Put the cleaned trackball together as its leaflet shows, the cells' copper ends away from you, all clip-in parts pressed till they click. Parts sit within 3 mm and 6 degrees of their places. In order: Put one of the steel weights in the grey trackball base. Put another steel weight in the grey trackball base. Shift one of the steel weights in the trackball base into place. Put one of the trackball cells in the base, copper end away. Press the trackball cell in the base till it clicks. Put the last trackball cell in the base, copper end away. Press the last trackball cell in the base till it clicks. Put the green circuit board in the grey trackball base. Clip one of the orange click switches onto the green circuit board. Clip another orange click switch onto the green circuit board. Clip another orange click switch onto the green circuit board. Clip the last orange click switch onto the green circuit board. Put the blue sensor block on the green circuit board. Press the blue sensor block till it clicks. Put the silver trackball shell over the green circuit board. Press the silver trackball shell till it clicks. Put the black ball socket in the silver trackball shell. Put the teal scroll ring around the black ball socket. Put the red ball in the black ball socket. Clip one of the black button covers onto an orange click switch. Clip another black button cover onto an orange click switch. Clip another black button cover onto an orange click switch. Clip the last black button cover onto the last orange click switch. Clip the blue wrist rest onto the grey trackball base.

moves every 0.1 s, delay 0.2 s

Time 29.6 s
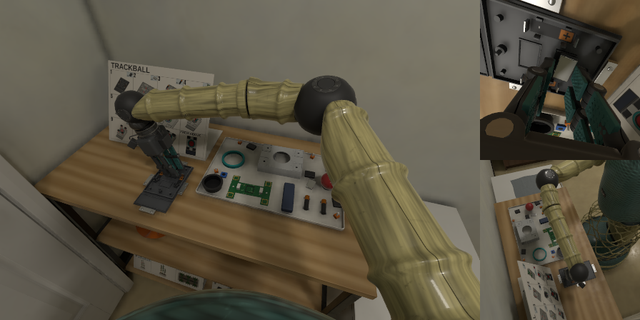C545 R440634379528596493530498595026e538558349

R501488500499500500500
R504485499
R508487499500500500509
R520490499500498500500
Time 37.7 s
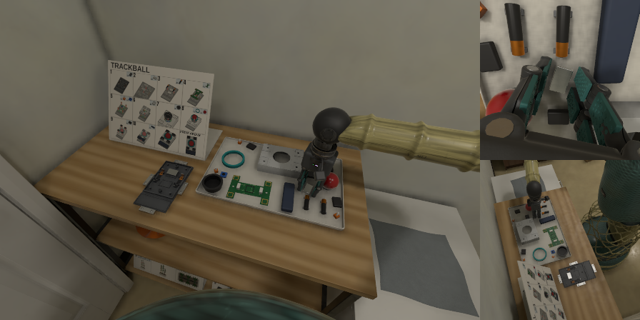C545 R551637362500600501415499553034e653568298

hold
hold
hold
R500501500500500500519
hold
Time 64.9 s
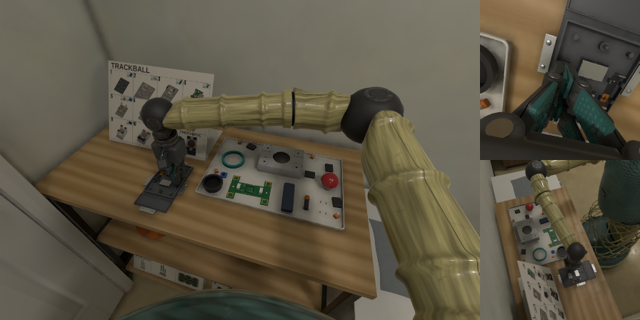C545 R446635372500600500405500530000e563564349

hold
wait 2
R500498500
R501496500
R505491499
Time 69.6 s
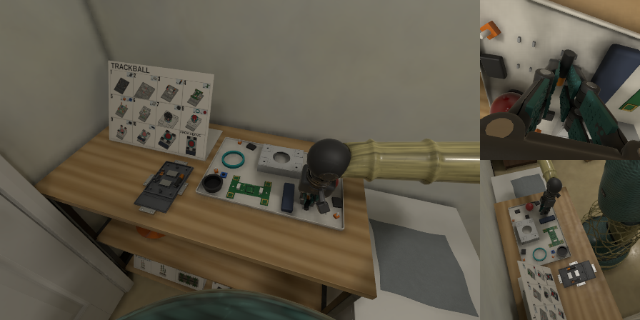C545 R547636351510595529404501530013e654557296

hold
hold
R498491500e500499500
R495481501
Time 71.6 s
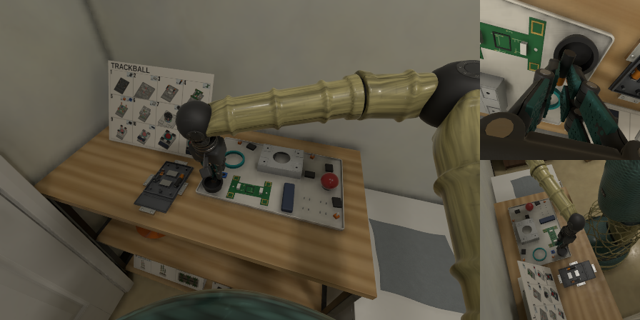C545 R473623369510595528405501530013e586548342

R446499513e450504510
R447500513e450506508
R447501513e449507506
R449503512e450508504
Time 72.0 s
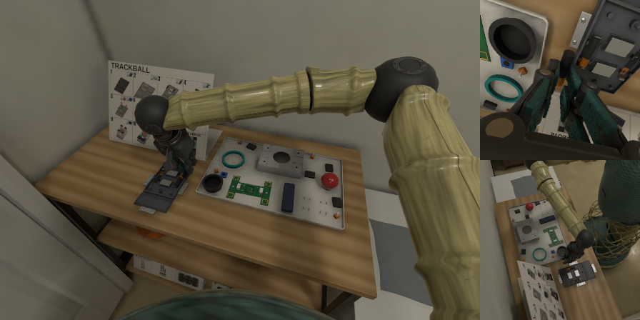C545 R450623374510595528405501530013e563549347

R456509510
R466515508
R481516506
R492513503500500501500
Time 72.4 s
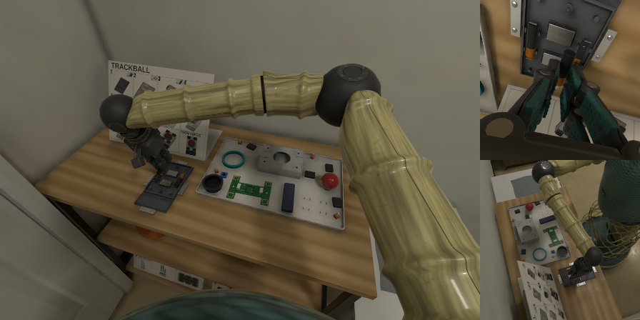C545 R432626379510595528405501530013e547552348

R499507501
hold
hold
R500500500
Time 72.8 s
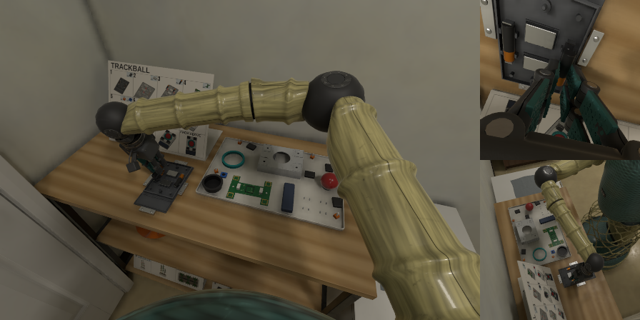C545 R428631380509595528405501530013e541556349

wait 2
R500504500
R501508500
R501510500
R500509499
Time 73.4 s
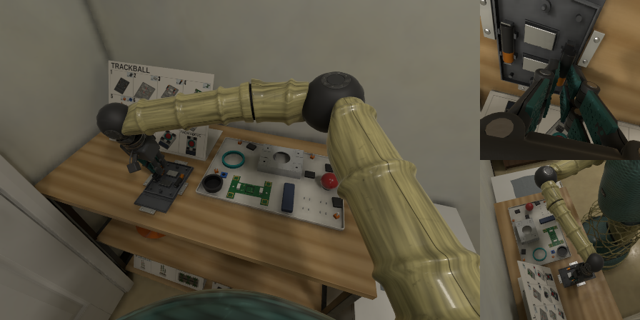C545 R428632380509595528405501530013e541556349

hold
hold
R500501500
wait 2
R500501500500500500510
R500501500500500500505
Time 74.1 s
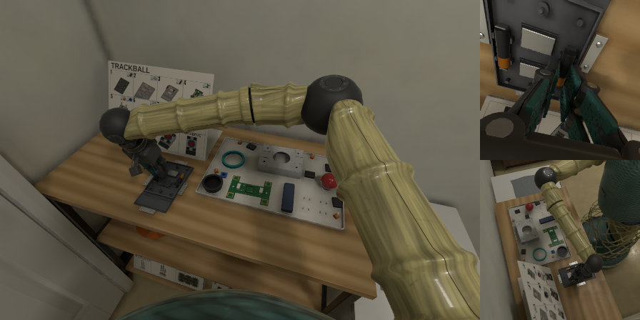C545 R428635380509595528405501530013e541558349

hold
hold
R500496500
R500490500
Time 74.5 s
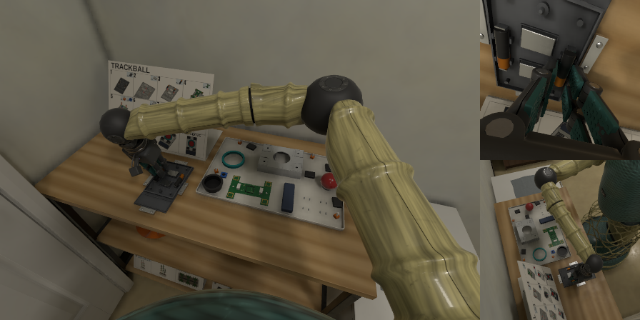C545 R428635380509595528405501530018e541558349

R500488499
hold
R500499499497500501490
R500501499492500502500
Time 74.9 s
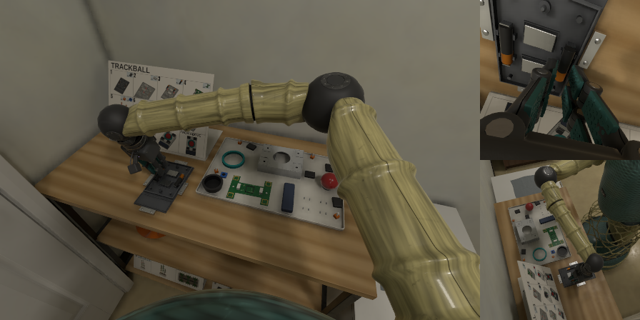C545 R428632379509595528405500530018e541556349

R500501498488500504500
R499502496486500504500
R498501496487500504500
R498502496488500504500
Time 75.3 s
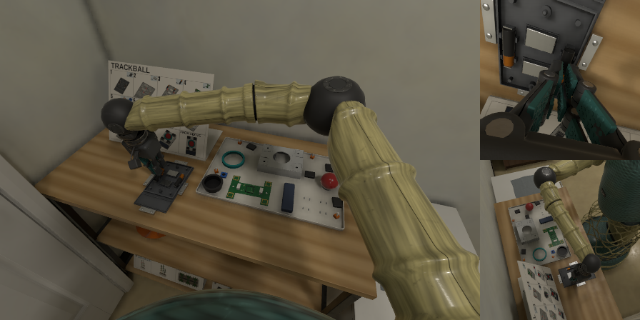C545 R428632379506598518405500530006e543560349

R499503498491500503500
R501507499
R500510500
R500510500
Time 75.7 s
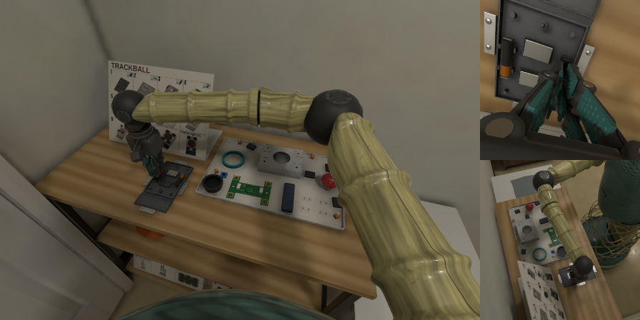C545 R428633377501600501405500530006e545567350

R500509500
hold
R500504500
R500501500
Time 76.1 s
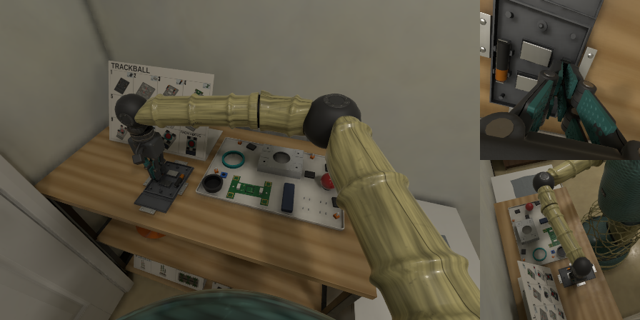C545 R428636378501600501405500530006e545568350

R500500500
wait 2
R500498500
R501496500
R504491499
R510487498500500500540
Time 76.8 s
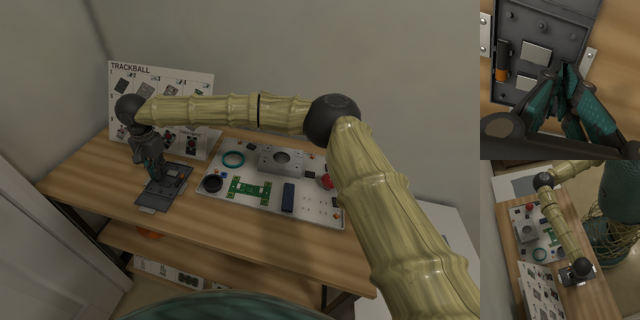C545 R428635377501600501405500530006e545568350

R524485495500500500540e525494500
R538487492500499500540e540495499
R548492491500499500540e548497498
R551497491499499500540
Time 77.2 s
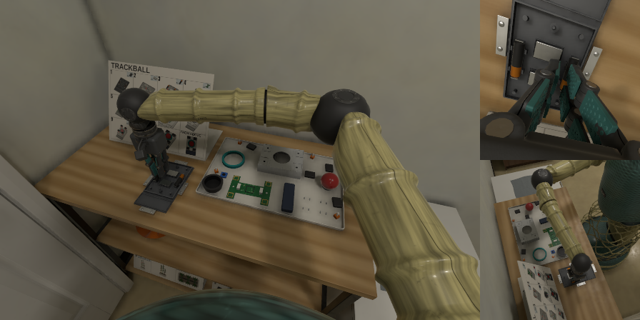C545 R433631376501600501405500530023e550565350

R552500490499499500533
R553501490499499499500
R553500490499499499500
R552500489499498499500e549500487
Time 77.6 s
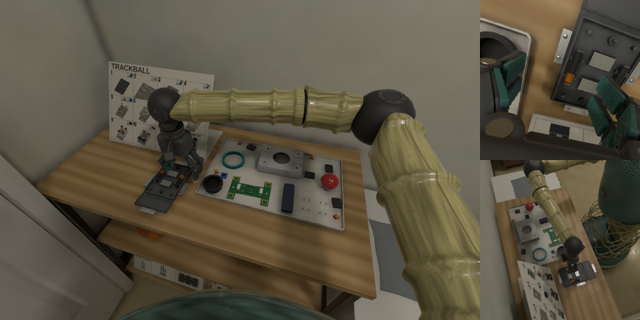C545 R454629372500600501404500528094e572565348

R552500489e551501484
R553500490500499500500e549502482
R552500490499499500500
R550501490499498499500
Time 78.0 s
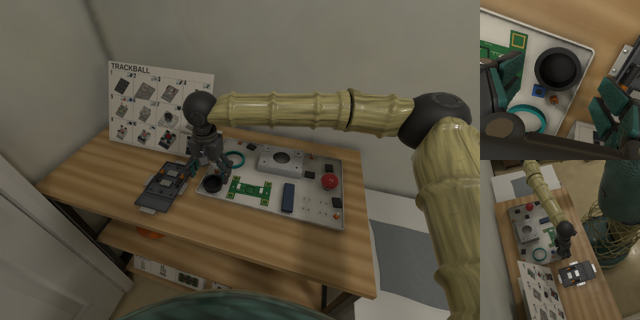C545 R476629367500600501404500526094e594564342

R545504491
R537506493e534505482
R524508495
R513508497
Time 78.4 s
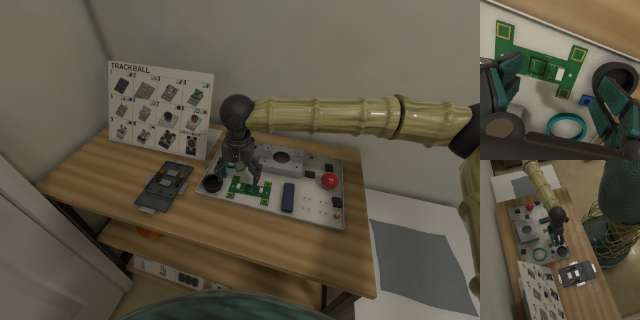C545 R497629363500600501403500524094e614563333

R505505499
hold
hold
hold
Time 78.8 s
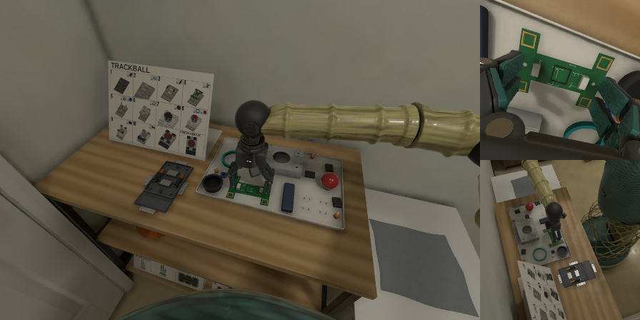C545 R504632362501600501403500524094e620566329

R499508501
R499517503
R499519502500501500500
R499514501
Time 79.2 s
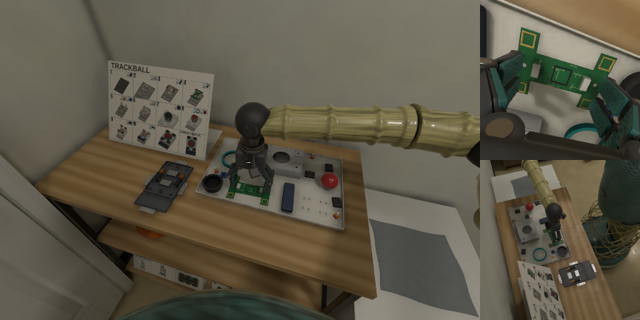C545 R504636363501600500403501524094e619567330

R500508500
R500503500
hold
R500499499500500500481
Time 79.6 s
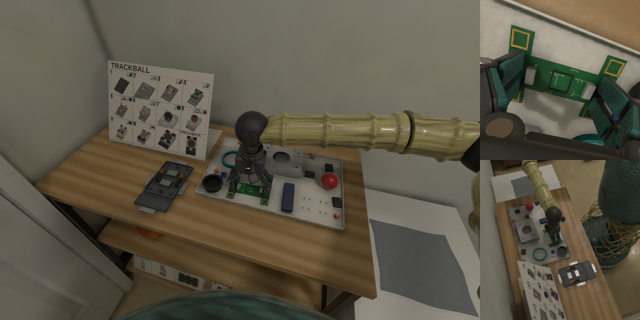C545 R504640363501600501403501525094e619569330

hold
hold
hold
hold
